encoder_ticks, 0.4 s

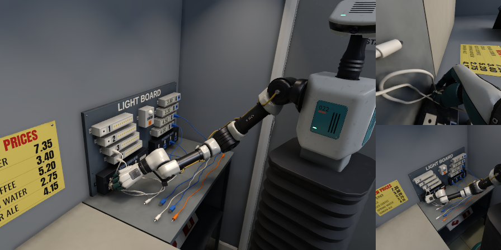R joints 4 37 68 3 -19 -22, 482 -611 43, 29 -71 -64, 94 33 6, 0, tips 16 36 124, 16 55 126, 7 44 72, -10 41 64, -21 39 58. Torso joints 457. Base. Camera 900 193 701, -66 -65 -38, -71 70 6
2089,2466,2827,2084,1836,1801,0,16,36,124,16,55,126,7,44,72,-10,41,64,-21,39,58,457,0,0,2048

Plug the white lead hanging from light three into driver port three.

2100,2470,2807,2111,1846,1773,0,15,42,122,17,48,123,7,44,72,-10,41,63,-21,39,57,457,0,0,2048
